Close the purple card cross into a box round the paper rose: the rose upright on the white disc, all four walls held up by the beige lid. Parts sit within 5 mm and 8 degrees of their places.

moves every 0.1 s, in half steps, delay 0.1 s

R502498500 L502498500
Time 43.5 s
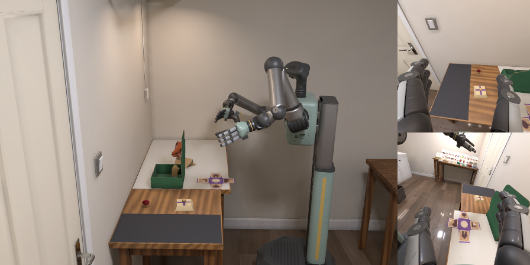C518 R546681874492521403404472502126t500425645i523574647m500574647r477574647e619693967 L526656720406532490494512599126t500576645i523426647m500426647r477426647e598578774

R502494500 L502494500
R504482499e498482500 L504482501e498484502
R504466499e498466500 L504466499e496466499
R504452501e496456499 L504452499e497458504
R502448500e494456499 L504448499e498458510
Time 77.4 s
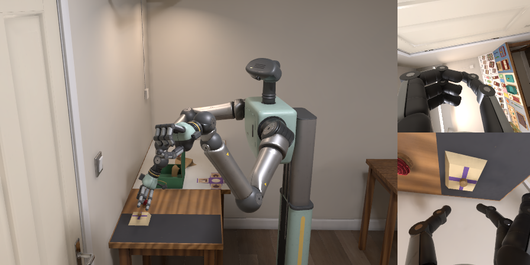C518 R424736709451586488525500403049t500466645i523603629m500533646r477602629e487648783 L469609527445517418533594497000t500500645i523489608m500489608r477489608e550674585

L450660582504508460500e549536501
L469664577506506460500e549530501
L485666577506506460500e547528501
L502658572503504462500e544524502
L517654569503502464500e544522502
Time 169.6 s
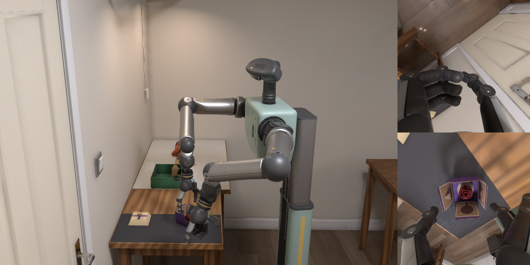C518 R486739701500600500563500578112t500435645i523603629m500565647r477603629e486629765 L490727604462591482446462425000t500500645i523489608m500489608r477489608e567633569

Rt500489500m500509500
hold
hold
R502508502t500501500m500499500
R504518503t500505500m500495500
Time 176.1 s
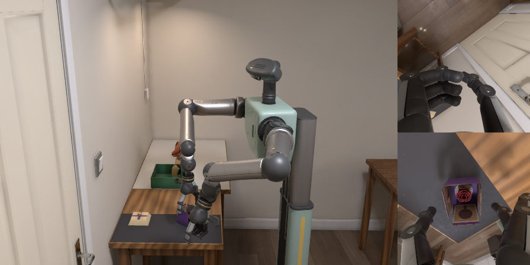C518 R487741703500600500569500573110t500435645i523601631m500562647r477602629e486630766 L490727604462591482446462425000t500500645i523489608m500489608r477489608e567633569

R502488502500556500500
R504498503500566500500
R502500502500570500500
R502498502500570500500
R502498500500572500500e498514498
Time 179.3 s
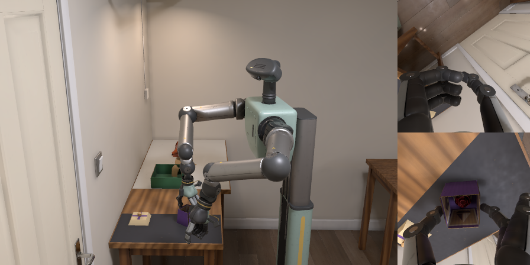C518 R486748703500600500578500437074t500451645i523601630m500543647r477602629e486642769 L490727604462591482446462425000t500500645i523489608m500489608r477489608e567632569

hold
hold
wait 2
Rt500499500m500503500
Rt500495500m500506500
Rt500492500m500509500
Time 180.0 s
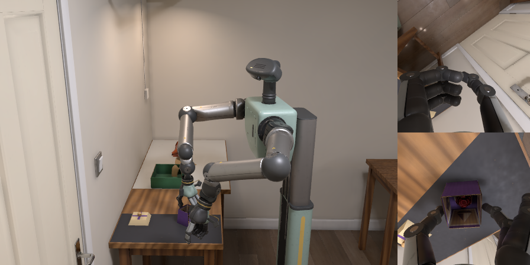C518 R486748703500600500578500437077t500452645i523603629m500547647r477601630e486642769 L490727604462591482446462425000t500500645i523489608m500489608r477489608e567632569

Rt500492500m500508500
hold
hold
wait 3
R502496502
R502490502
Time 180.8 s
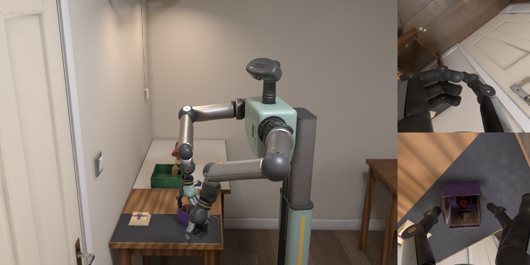C518 R486747703500600500578500437090t500445645i523603629m500553647r477601630e486642769 L490727604462591482446462425000t500500645i523489608m500489608r477489608e567632569

R502470502
R502452502
R502450502
R502460502
R502476500
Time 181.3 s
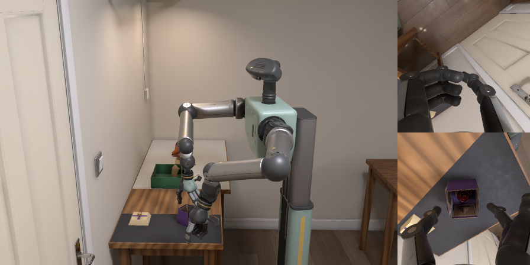C518 R486737703500600500578500437090t500445645i523603629m500553647r477601630e486636770 L490727604462591482446462425000t500500645i523489608m500489608r477489608e567632569

hold
R502498502
hold
R499498504t500503500m500499500
R487498504496498501500t500507500m500496500
R471498505491496504500t500510500m500492500
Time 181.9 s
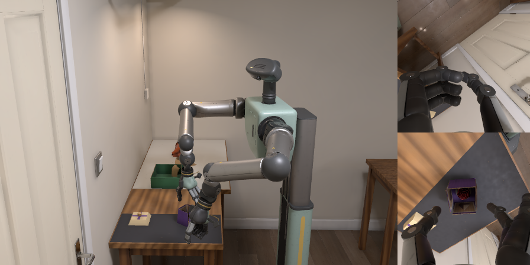C518 R486736703500600500578500437089t500446645i523603629m500553647r477601630e485635771 L490727604462591482446462425000t500500645i523489608m500489608r477489608e567632569

R443496509484492507500t500510500m500490500
R420494511480488508500t500508500m500489500e502494551
R408492513475488512500m500489500e505494558
R402492514473486513500t500505500m500488500
R400492513475486513500t500505500m500488500
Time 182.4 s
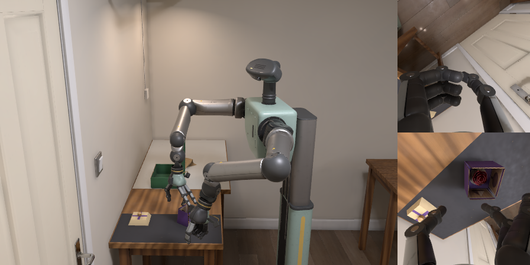C518 R465735705493598482584496445064t500457645i523603629m500539647r477601630e487635786 L490727604462591482446462425000t500500645i523489608m500489608r477489608e567633569

R400494513475486515500t500507500m500495500
R400494511475486515500t500509500m500495500
R400498513475488515500t500501499m500498499r500501499
R406504512477488516500t500507499i500498502m500486497r500499500e507522516
R417508510479490516500t500502500i500501500m500498500r500501499e502522502
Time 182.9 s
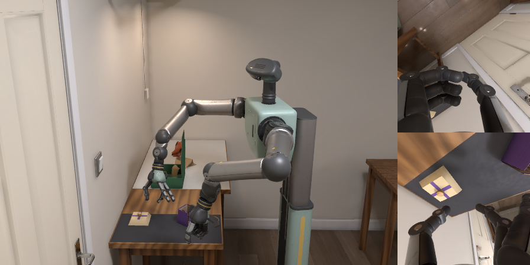C518 R437734708484590459590497457047t500464645i523603629m500529646r477601631e489640794 L490727604462591482446462425000t500500645i523489608m500489608r477489608e568633569

R439508509483492513500t500505500r500502498
R464508505488494508500i500500499m500500501
R485504503t500503500m500502500r500504496
Ri500501499
Ri500504496
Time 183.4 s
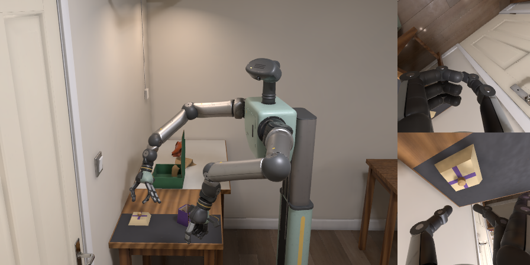C518 R424736709480583448593500463039t500469645i523599632m500526646r477599632e489643794 L490727604462591482446462425000t500500645i523489608m500489608r477489608e568633569

Rt500501500i500504496r500502498
R504500503m500501500
R504512503i500504496
R504528503i500504496
R504546503r500503498
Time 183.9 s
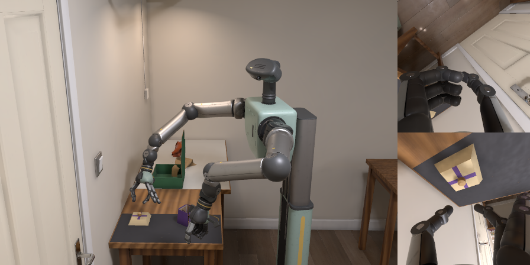C518 R424739709480583449593500463040t500470645i523600632m500528646r477598633e489645794 L490727604462591482446462425000t500500645i523489608m500489608r477489608e568633569

R504560503
R504556503r500504496
R502544502
R502528500
R504514503
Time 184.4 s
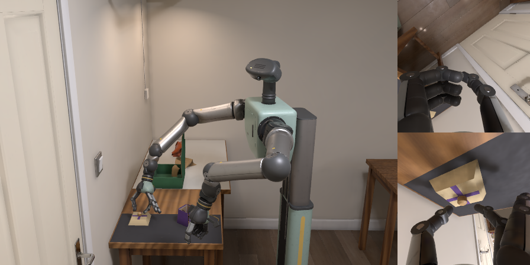C518 R424753709480583448593500463040t500470645i523600632m500528646r477602630e490654790 L490727604462591482446462425000t500500645i523489608m500489608r477489608e568633569

R504504503
R502500502
hold
hold
R500498502t500502500i500503497m500499500
R498498502t500505500m500496500
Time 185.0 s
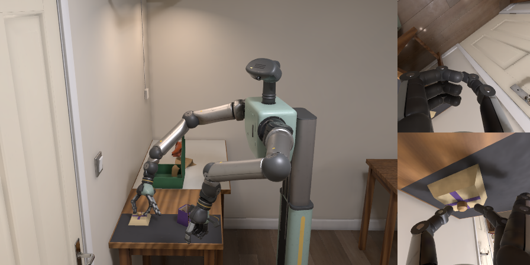C518 R424753709480583448593500463040t500470645i523600632m500528646r477602629e490654789 L490727604462591482446462425000t500500645i523489608m500489608r477489608e568633569

R498498502
Rt500505500m500496500
Rt500505500m500496500
Rt500505500m500496500
Rt500505500m500496500
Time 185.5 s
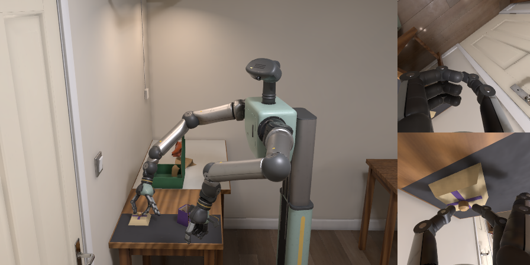C518 R424753709480583448593500463029t500476645i523599632m500523646r477602629e490654789 L490727604462591482446462425000t500500645i523489608m500489608r477489608e568633569

Rt500505500m500496500
Rt500505500m500496500
Rt500505500m500496500
Rt500505500m500496500
Rt500501499m500498499
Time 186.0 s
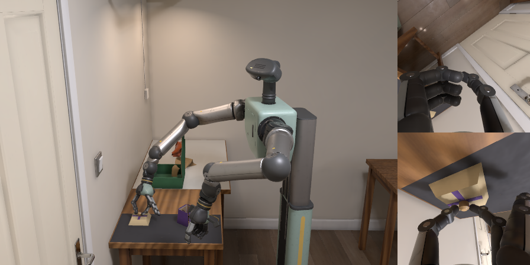C518 R424753709480583448593500463018t500482645i523599632m500518647r477602629e490654789 L490727604462591482446462425000t500500645i523489608m500489608r477489608e568633569

Rt500504498i500502498m500493497r500497502
Rt500506497i500498502m500488495r500495505
Ri500495504m500489496r500494505
Rt500507498i500494505r500494505
Ri500494504r500494505
Ri500495504r500493505
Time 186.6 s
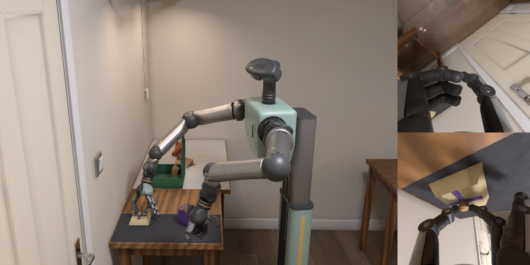C518 R424753709480583449593500463016t500483644i523593637m500517646r477595635e490654789 L490727604462591482446462425000t500500645i523489608m500489608r477489608e568633569

Ri500495503r500493505
R502490502i500495503r500494504
R504480503r500494504
R504464503i500496502r500495503
R506448503500502500500i500496502
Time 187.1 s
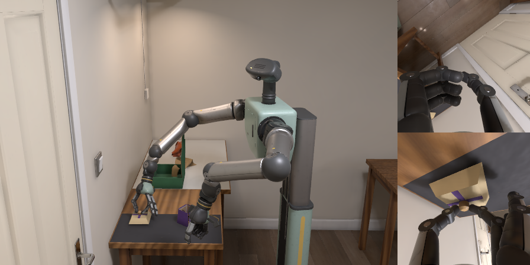C518 R424748709479583449593500463016t500483645i523585642m500517646r477585642e489652791 L490727604462591482446462425000t500500645i523489608m500489608r477489608e568633569

R517438505500508500500
R529434506502514498500i500496502m500490497r500498501e502458533
R544438506502520498500e503460535
R556446507502526498500i500496502r500498501
R568456509502528498500
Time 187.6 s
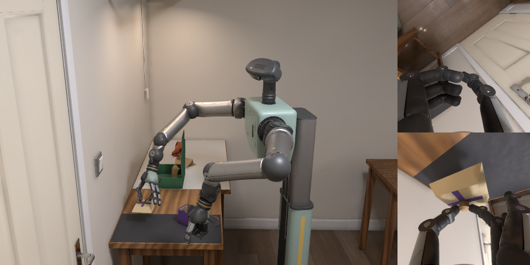C518 R433733710472584454586500449016t500483645i523581644m500517646r477583643e491642802 L490727604462591482446462425000t500500645i523489608m500489608r477489608e568633569

R574464508502528498500
R578474509500528500500
R577480511500528500500
R580488509500530500500e503498505
R582494510500530502500e499498496
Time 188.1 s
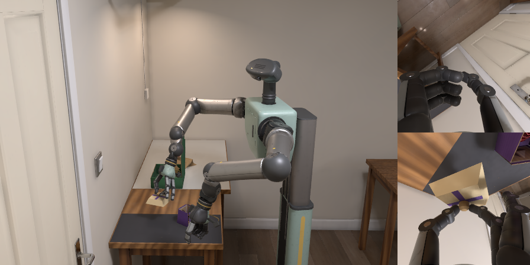C518 R454727712461585464568500427016t500483645i523579645m500517646r477582643e494640809 L490727604462591482446462425000t500500645i523489608m500489608r477489608e568633569

R578502509498528502500e498508491
R572510508498526502500e493514482
R554512506500520502500
R534510504500512502500
R516504503
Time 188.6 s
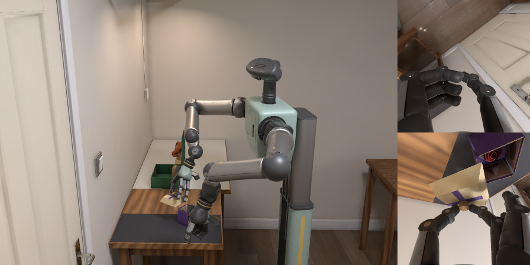C518 R470729714452583471551500414016t500483645i523579645m500517646r477582643e492642805 L490727604462591482446462425000t500500645i523489608m500489608r477489608e567633569

R506500503500502500500
hold
hold
R520500492
R539500477
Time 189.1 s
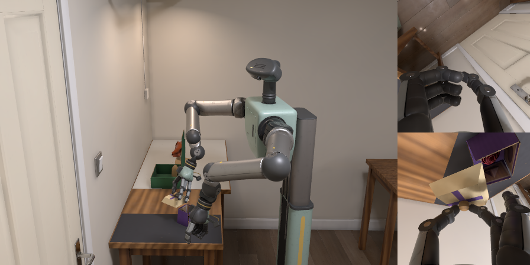C518 R472729713452583472551500414016t500483645i523579645m500517646r477582643e492643804 L490727604462591482446462425000t500500645i523489608m500489608r477489608e567633569

R558500464502500500500
R565502460e477506418
R553508467
R534514480502500500500
R518520493
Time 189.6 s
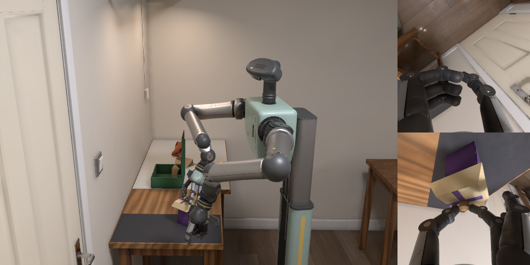C518 R485731704452583473551501414016t500483645i523579645m500517646r477582643e488646787 L490727603462591482446462425000t500500645i523489608m500489608r477489608e567633569

R508522502
R505524505
R506524503
R506520501
R506514501
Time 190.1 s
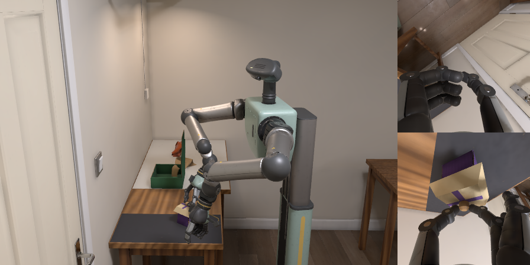C518 R486738704452584473551502414016t500483645i523579645m500517646r477582643e488651786 L490727604462591482446462425000t500500645i523489608m500489608r477489608e567633569

hold
R502500502
hold
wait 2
R500498502
R500504502
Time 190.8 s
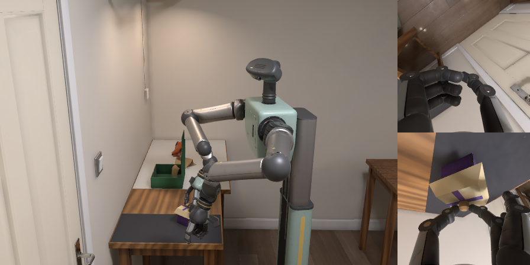C518 R486739704452584473551502414016t500483645i523579645m500517646r477582643e488651787 L490727604462591482446462425000t500500645i523489608m500489608r477489608e567633569

R502508502
R502506502
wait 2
R502502502
hold
R502502502
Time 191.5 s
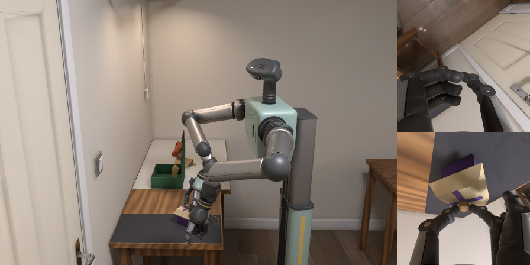C518 R486740704452583473551501414016t500483645i523579645m500517646r477582643e489652787 L490727604462591482446462425000t500500645i523489608m500489608r477489608e567633569

hold
hold
R504504503
R504506503
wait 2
R502506502
R502508502
hold
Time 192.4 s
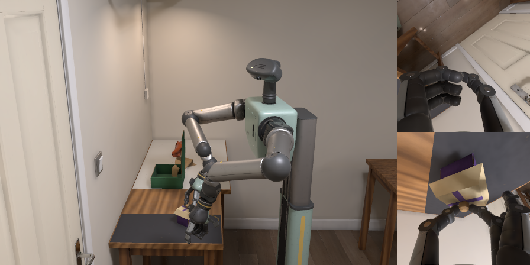C518 R486741704452583473551501414016t500483645i523579645m500517646r477582643e489653787 L490727604462591482446462425000t500500645i523489608m500489608r477489608e567633569

hold
R503502505
R503500505
hold
R502500502
hold
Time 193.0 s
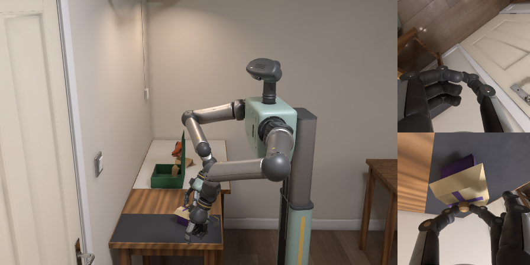C518 R486740704452584473551501414016t500483645i523579645m500517646r477582643e489653787 L490727604462591482446462425000t500500645i523489608m500489608r477489608e567633569

hold
Rt500505498i500499500m500493498r500499500
Rt500502499m500498499
Rt500499500i500501500m500501500r500501500
Ri500501500r500501500
Rt500499500
Rt500499500m500501500
Rm500501500
Rm500500499
Rm500499500
Rt500498500m500501500
Rt500493500i500505497m500505501r500505497
R502496502t500490500i500512493m500509501r500510493
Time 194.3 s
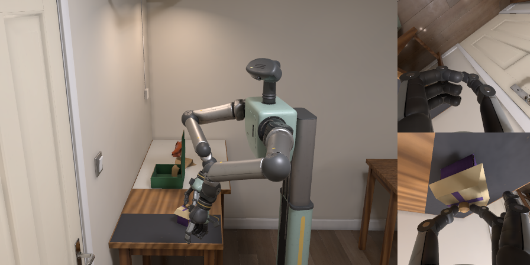C518 R486741704452584473551502414021t500480645i523580645m500519646r477583644e489653787 L490727604462591482446462425000t500500645i523489608m500489608r477489608e567633569

R502494502t500490500i500517489m500509501r500511493
R502494502i500516489r500512492
R504494503i500512491m500503500r500511491
R504490503r500508493
R504476503i500504496e495482495
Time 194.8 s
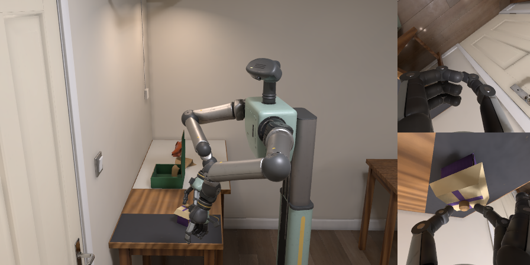C518 R486740704452584473551501414041t500470645i523599632m500528647r477598633e489652787 L490727604462591482446462425000t500500645i523489608m500489608r477489608e567633569

R505464507e493470495
R518462522
R534462537
R549464554i500501500r500504496e494446499
R555468564e489420486
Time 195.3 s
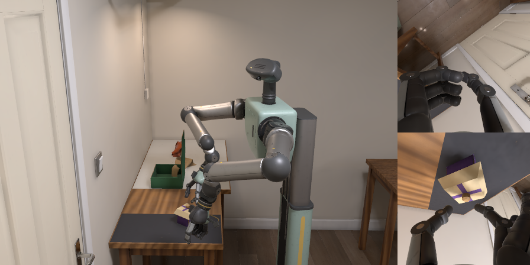C518 R491730710452584473551501414041t500470645i523602629m500529647r477597634e487642787 L490727604462591482446462425000t500500645i523489608m500489608r477489608e567633569

R548474558e494436487
R536482544e497454485
R522492525e499472485
Rr500504497e499490494
hold
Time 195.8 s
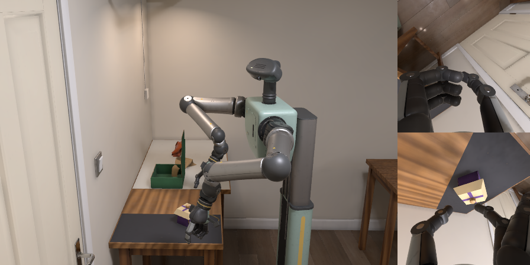C518 R501726721452584473551501414041t500470645i523603629m500529647r477597634e486631784 L490727604462591482446462425000t500500645i523489608m500489608r477489608e567633569

hold
Rr500504496
hold
Rr500504497
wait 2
Rr500501499
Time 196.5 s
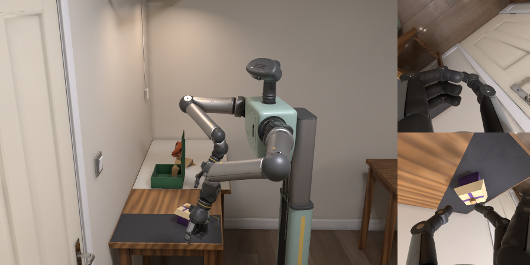C518 R501726721452584473551502414041t500470645i523602629m500529647r477602630e486631784 L490727604462591482446462425000t500500645i523489608m500489608r477489608e567633569

hold
hold
hold
hold
hold
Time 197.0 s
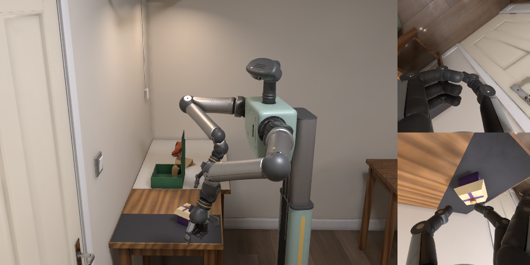C518 R501726721452584473551502414041t500470645i523602629m500529647r477602629e486631784 L490727604462591482446462425000t500500645i523489608m500489608r477489608e567633569

hold
hold
hold
hold
hold
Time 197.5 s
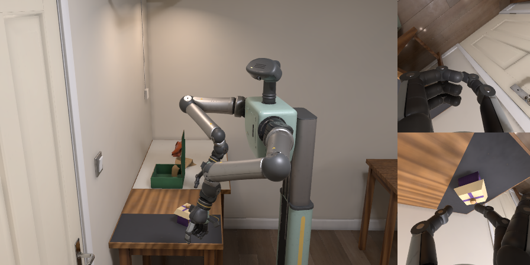C518 R501726721452584473551502414041t500470645i523602629m500529647r477602629e486631784 L490727604462591482446462425000t500500645i523489608m500489608r477489608e567633569

done
